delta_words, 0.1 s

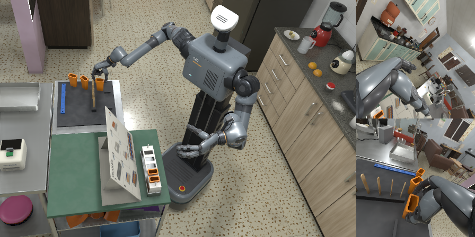R -264 1375 1456, -3 97 -26, -99 1 16, 34, tips 17 9 124, 26 76 125, 6 44 75, -13 40 67. L 195 988 762, -92 16 35, 33 -14 93, 96, tips 17 13 122, 29 -106 123, 6 -107 125, -18 -107 121. Base. Camera 2351, 13 75 65, 99 -17 0

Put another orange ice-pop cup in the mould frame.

R close 16t500503500i500494500m500500500r500500499 L right 0 B500500500
